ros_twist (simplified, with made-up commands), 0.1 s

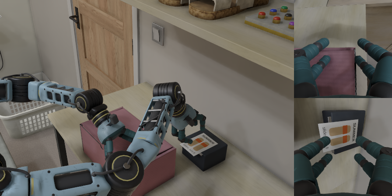R 713 -187 1048, 51 -5 -86, 86 -7 51, 43, tips 18 -29 131, 19 30 131, -19 30 130, -19 -29 131. L 464 -171 1062, 10 -82 -56, -99 -2 -15, 48, tips 18 33 131, 19 -32 131, -19 -33 131, -19 30 131. Base. Camera 34 -775 1741, 54 65 -53, 77 -63 0

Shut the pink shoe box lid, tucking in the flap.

right_twist: {linear: {x: -0.003, y: -0.004, z: 0.001}, angular: {x: 0.00, y: 0.00, z: 0.00}}
right_gripper: {position: 0.043}
right_thumb: {thumb_x: 0.000, thumb_y: 0.000, thumb_z: 0.000}
right_index: {index_x: 0.000, index_y: 0.000, index_z: 0.000}
right_middle: {middle_x: 0.000, middle_y: 0.000, middle_z: 0.000}
right_ring: {ring_x: 0.000, ring_y: 0.000, ring_z: 0.000}
left_twist: {linear: {x: -0.001, y: -0.002, z: -0.015}, angular: {x: 0.01, y: 0.11, z: 0.00}}
left_gripper: {position: 0.048}
left_thumb: {thumb_x: 0.000, thumb_y: 0.000, thumb_z: 0.000}
left_index: {index_x: 0.000, index_y: 0.000, index_z: 0.000}
left_middle: {middle_x: 0.000, middle_y: 0.000, middle_z: 0.000}
left_ring: {ring_x: 0.000, ring_y: 0.000, ring_z: 0.000}
cmd_vel: {linear: {x: 0.000, y: 0.000}, angular: {z: 0.00}}
